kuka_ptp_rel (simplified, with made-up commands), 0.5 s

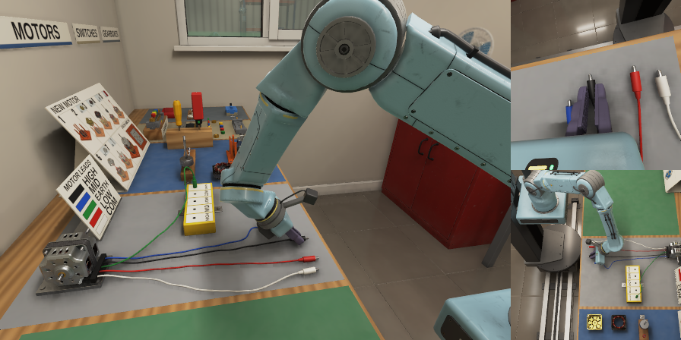R joints 28 56 -14 99 -35 70 -48, 352 -332 819, -66 -1 -75, -1 100 0, 10. Torso joints 523. Camera 537 134 1231, -16 -88 -44, -98 18 1

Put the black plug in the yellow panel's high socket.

PTP_REL {A1 7.99, A2 -10.48, A3 6.19, A4 2.66, A5 7.56, A6 -10.67, A7 -5.01}
GRIP(0.0)
